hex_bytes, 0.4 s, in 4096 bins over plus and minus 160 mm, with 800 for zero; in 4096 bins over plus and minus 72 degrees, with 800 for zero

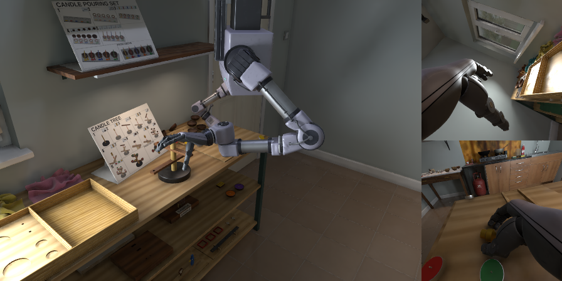R 98 824 1837, 61 74 28, 42 0 -91, 44, tips 15 17 124, 23 76 126, 5 76 125, -11 40 66, -27 37 60. L -132 542 955, -53 61 -59, 78 62 -5, 96, tips 15 12 123, 26 -105 124, 5 -106 125, -16 -106 122, -40 -102 103. Base. Camera 851, 1 44 90, 100 -1 0

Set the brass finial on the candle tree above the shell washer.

800800800800800800A917FF8538007EE79F8008007C57FB800800800800800800800800800800800800000800800800800800800800800800800800800800800800800800800
